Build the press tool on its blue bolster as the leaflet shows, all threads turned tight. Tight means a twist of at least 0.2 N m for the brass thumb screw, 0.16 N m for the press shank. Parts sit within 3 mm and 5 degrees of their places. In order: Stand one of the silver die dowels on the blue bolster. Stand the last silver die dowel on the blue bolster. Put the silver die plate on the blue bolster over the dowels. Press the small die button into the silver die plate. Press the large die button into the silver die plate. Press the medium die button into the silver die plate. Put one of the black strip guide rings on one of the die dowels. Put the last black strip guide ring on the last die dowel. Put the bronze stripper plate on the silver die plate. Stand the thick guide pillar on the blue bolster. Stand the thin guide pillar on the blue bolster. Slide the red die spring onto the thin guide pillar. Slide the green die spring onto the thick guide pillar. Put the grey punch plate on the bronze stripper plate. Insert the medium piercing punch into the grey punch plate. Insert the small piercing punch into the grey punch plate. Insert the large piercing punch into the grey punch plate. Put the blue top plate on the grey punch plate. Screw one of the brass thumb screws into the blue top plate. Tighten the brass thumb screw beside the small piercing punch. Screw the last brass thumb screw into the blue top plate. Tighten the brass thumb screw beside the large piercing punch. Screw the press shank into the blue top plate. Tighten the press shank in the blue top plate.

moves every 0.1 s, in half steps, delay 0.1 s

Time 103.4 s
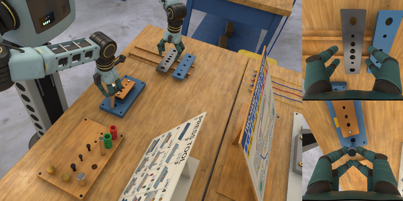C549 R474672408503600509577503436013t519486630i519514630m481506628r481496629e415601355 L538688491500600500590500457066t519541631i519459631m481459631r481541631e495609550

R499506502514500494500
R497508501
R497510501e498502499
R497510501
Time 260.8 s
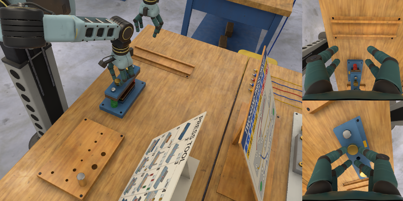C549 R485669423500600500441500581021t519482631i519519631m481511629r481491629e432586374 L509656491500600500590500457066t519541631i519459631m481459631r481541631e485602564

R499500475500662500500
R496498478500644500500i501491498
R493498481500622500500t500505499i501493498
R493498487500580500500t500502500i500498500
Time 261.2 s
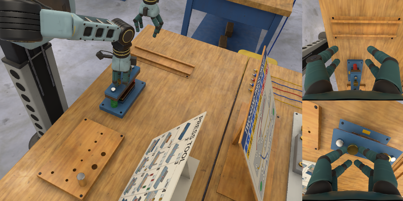C549 R486669419500600500512500599021t519482631i519519631m481511629r481491629e431583375 L509656491500600500590500457066t519541631i519459631m481459631r481541631e485602564

R494498492500544500500t500499500i500501500m500501500r500499500
Rt500497500i500503500m500504500r500496500e500492506
R498500499500502500500t500495499i500505499m500506500r500494500
R499500504500474500500t500494499i500507499m500510501r500488501
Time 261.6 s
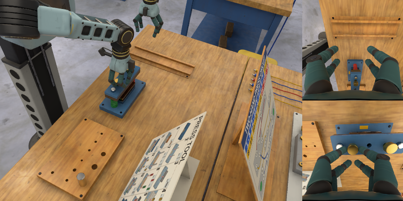C549 R485669418500600500545500589026t518479632i519522631m481513629r481489629e430581376 L509656491500600500590500457066t519541631i519459631m481459631r481541631e485602564

R501500509500440500500t500497500i500503500m500509502r500489502
R500498515500400500500m500507502r500491502
R498498520500370500500i500499500m500505501
R495500524500350500500
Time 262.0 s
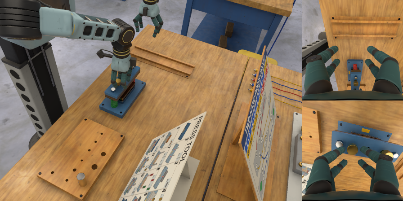C549 R486669419500600500514500599034t518475631i519526631m481522631r481478631e431582376 L509656491500600500590500457066t519541631i519459631m481459631r481541631e485602564

R491500522500342500500i500499500
R485500521500338500500r500499500
R481498519500336500500
R477498514501336498500e498518487
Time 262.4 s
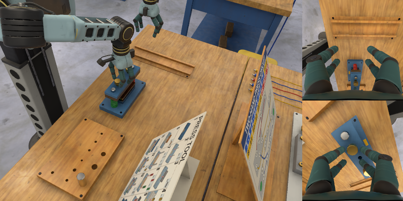C549 R485669423500600500436500577033t518475631i519525631m481524631r481476631e432586375 L509656491500600500590500457066t519541631i519459631m481459631r481541631e485602564

R474500511500334500500
R472500504500336500500
R471500499500336500500
R473498494500336500500
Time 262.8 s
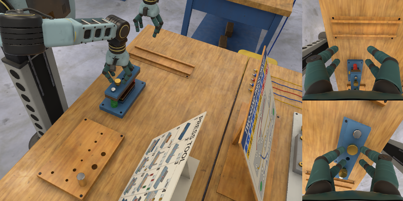C549 R481669425500600500400500499033t518475631i519525631m481524631r481476631e432589372 L509656491500600500590500457066t519541631i519459631m481459631r481541631e485602564

R474498488500336500500e484516476
R478500483500334500500e482514476
R482500478500334500500
R486500477500334500500
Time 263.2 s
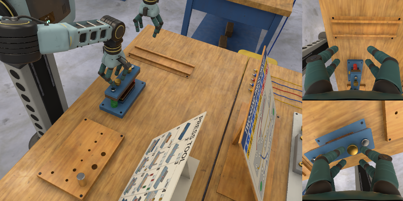C549 R478669423500600500437500423033t518475631i519525631m481524631r481476631e429592368 L509656491500600500590500457066t519541631i519459631m481459631r481541631e485602564

R491500474500336500500
R496500474500336500500
R502498473500336500500e490516486
R507498477500336500500e493514489
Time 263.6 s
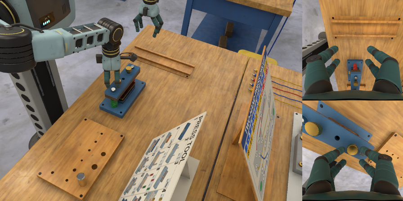C549 R477669419500600500519500402033t518475631i519525631m481524631r481476631e427595365 L509656491500600500590500457066t519541631i519459631m481459631r481541631e485602564

R513498479500336500500e499514496
R516500482498336499500e503514499
R521500488500334500500e508516502
R521500494500334500500e511516505
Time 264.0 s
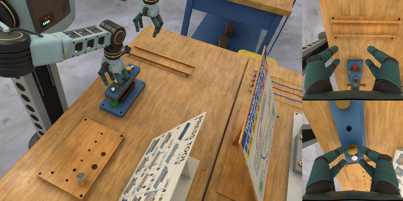C549 R479669416500600500588500452033t518475631i519525631m481524631r481476631e426597363 L509656491500600500590500457066t519541631i519459631m481459631r481541631e485602564

R523498499500338500500e514514509
R518500501500354500500
R516500503500378500500
R510500503501418498500
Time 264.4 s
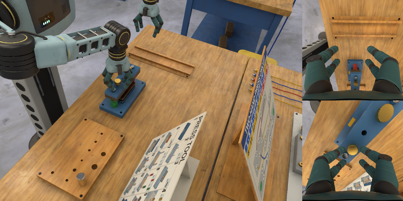C549 R482669416500600500594500533033t518475631i519525631m481524631r481476631e427599364 L509656491500600500590500457066t519541631i519459631m481459631r481541631e485602564

hold
hold
hold
R498498499500498500500
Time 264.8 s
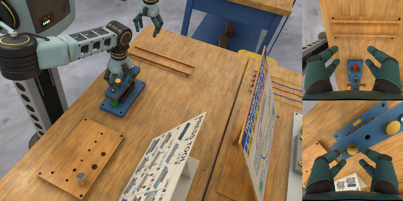C549 R484670416500600500582500557033t518475631i519525631m481524631r481476631e428600365 L509656491500600500590500457066t519541631i519459631m481459631r481541631e485601564

hold
hold
Rt500506500i500494500m500495500r500505500
Ri500490500m500490500
Rt500506500i500495500m500494500
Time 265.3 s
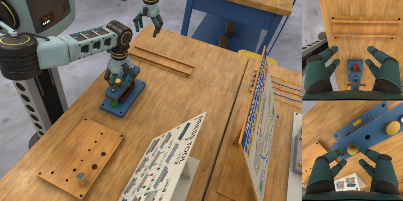C549 R484669416500600500582500557028t518478631i519522631m481522631r481478631e428600365 L509656491500600500590500457066t519541631i519459631m481459631r481541631e485601564

Rt500506500i500495500m500496500r500505500
Rt500501499i500500499m500497500r500505500
R496500499500504500500t500500499
R492500498498530499500t500505498i500493498m500496499r500503499
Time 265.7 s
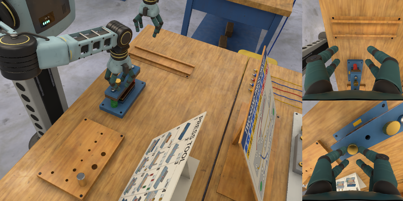C549 R484669416500600500582500557023t518481632i519520631m481516631r481483631e428600365 L509656491500600500590500457066t519541631i519459631m481459631r481541631e485601564

R489500496500562500500t500508498i500489497m500493498r500506498
R480498496500600500500
R476498497500630500500m500496498r500504498e488488492
R473498500500650500500e489484495
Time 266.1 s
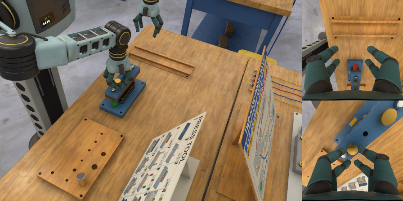C549 R482669416500600500596500527021t518482631i519519631m481510629r481488629e428600364 L509656491500600500590500457066t519541631i519459631m481459631r481541631e485601564

R474500504500660500500e492484498
R474500511500664500500e492482498
R477500514500664500500
R481500519500664500500
